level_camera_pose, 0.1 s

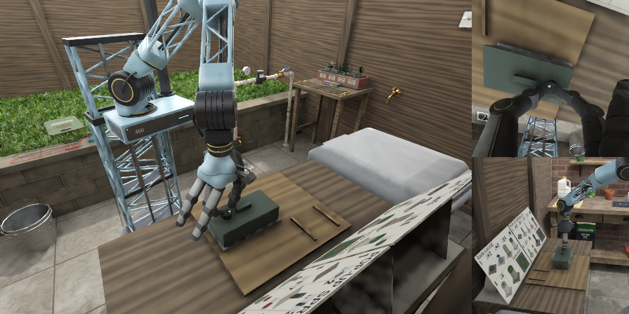R -40 457 490, 2 100 0, -71 2 -70, 19, tips 0 -22 176, 30 122 160, 0 20 178, -30 124 157. Camera 1434, -1 52 85, 100 3 0
R490614372502600500429502430019t500500500i500500500m500500500r500500500

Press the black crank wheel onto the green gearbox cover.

R489608373502600500429502430023t500497500i500503497m500503500
